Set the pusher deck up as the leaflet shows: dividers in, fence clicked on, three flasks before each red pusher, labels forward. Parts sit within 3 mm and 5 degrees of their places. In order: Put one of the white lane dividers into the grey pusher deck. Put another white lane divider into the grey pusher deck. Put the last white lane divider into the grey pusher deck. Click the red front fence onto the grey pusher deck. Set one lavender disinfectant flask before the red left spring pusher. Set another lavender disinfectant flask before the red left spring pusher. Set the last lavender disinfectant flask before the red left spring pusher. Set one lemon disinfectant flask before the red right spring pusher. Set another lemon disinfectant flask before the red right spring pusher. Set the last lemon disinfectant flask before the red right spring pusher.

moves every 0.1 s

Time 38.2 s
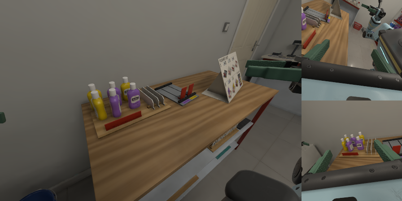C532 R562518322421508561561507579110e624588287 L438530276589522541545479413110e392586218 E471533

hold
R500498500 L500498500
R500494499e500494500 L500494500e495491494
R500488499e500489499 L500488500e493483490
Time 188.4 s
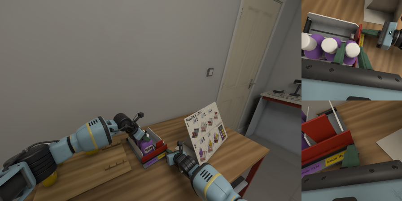C522 R532647388470547583594500533000e572596274 L497613382553577536556500417031e411577310 E515523

L501505499
hold
L501503500
hold
L500500501500500500500
hold
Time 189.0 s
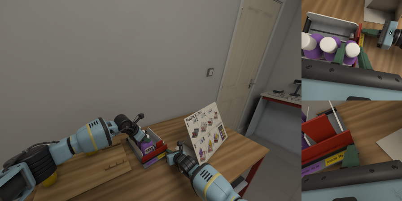C522 R532647388470547583594500533000e572596274 L497614381553576537556501417031e411578310 E515523

hold
hold
L500501501500500500510
L500501501500500500509
hold
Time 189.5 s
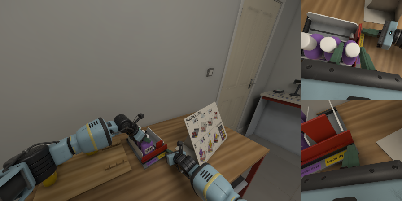C522 R532647388470547583594500533000e572596274 L497614381553576537556501417041e411578310 E515523

hold
L501500501
L501490501499500501500
L500476500
L490469501
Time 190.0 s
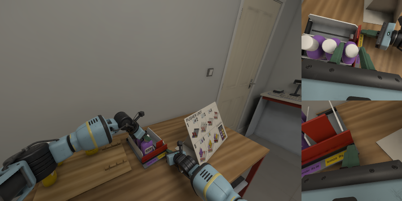C522 R532647388470547583594500533000e572596274 L498611381552577537556501417040e411575310 E515523

L475471503499501501500
L460481505498502501500
L452492506498502502516
L448500506498501502500
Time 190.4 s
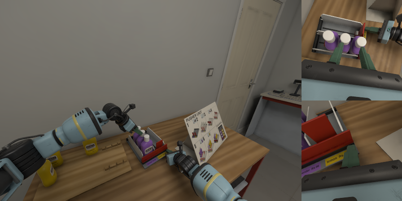C522 R532647388470547583594500533000e572596274 L485601382552578535555501416042e402571308 E515522

L448502505498502502500
L447502505499502502500
L447501506499502503500
L447502506498501503500
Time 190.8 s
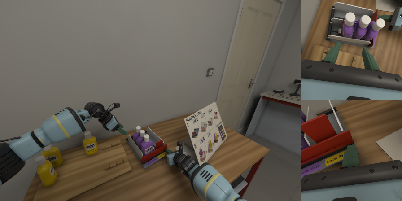C522 R532647388470547583594500533000e572596274 L460601384550581532552501415056e392569302 E515523

L447502506498501502500
L447502506498502502500
L447502506498502503500
L447502506
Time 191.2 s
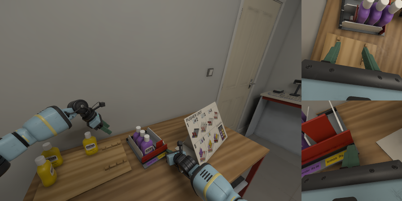C522 R532647388470547583594500533000e572596274 L437601386548583528550501413056e386567298 E515522

L448502505499501502500
L447501505499502503500
L449501506498502503500
L459502505
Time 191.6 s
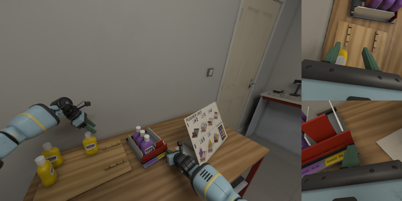C522 R532647388470547583594500533000e572596274 L414602388546585525548500412056e385565297 E515523

L471501504499501502500
L484501502
L494501502
hold
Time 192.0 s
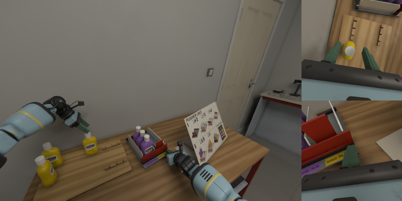C522 R532647388470547583594500533000e572596274 L406602388545586524547500412056e386564298 E515523

hold
hold
hold
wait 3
L499514500
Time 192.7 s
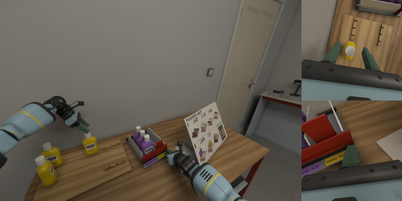C522 R532647388470547583594500533000e572596274 L406602388545586524547501412056e386564299 E515523

L498526500
L498529500
L500525501500500499500
L501520500
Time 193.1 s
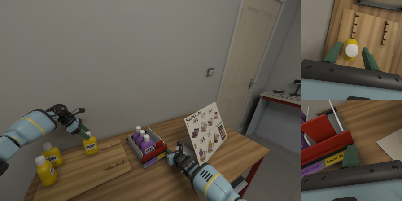C522 R532647388470547583594500533000e572596274 L406614388546586524547500412056e386568298 E515523

L501515501
L500509501
hold
hold
